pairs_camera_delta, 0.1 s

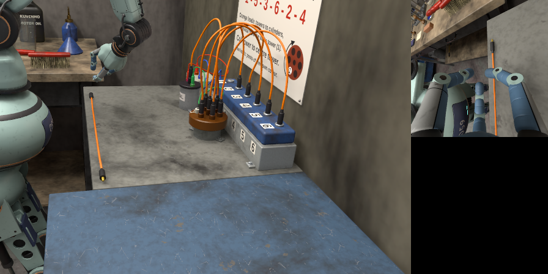R -367 -220 1382, -63 37 68, 60 79 13, 24, tips 0 -20 147, 17 10 146, -17 10 146. Base. Camera 552, 8 -90 -42

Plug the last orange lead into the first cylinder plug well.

position x=-13 y=-4 z=+21 rotation rx=-0.2 ry=+6.9 rz=+6.5 grip=+1 thumb thumb_x=+0 thumb_y=+0 thumb_z=+0 index index_x=-1 index_y=-1 index_z=+0 middle middle_x=+0 middle_y=-1 middle_z=+0
